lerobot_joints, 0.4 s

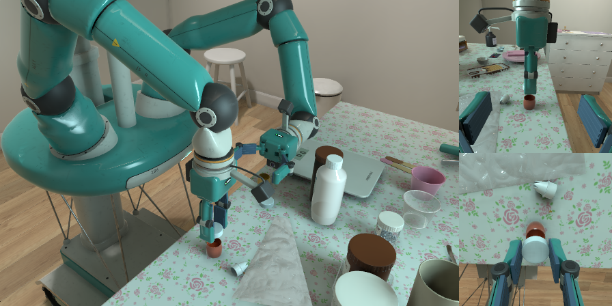R joints -3 36 93 -25 54 -166, 527 -206 67, 0 0 -100, 8 -100 0, 32. L joints -1 58 97 82 71 27, 517 -75 114, 0 -100 0, -100 0 0, 96. Torso joints 423. Camera 841 -608 543, -49 69 -53, 81 58 2
{"right_j1.pos": -3.1, "right_j2.pos": 36.0, "right_j3.pos": 93.5, "right_j4.pos": -24.8, "right_j5.pos": 54.5, "right_j6.pos": -166.4, "right_grip.pos": 33, "left_j1.pos": -0.9, "left_j2.pos": 57.9, "left_j3.pos": 96.8, "left_j4.pos": 81.8, "left_j5.pos": 71.4, "left_j6.pos": 26.8, "left_grip.pos": 100, "t1.pos": 423.3}

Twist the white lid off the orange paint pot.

{"right_j1.pos": 0.6, "right_j2.pos": 34.6, "right_j3.pos": 94.7, "right_j4.pos": -25.3, "right_j5.pos": 53.5, "right_j6.pos": -166.5, "right_grip.pos": 0, "left_j1.pos": -0.9, "left_j2.pos": 57.9, "left_j3.pos": 96.8, "left_j4.pos": 81.8, "left_j5.pos": 71.4, "left_j6.pos": 26.8, "left_grip.pos": 100, "t1.pos": 423.4}
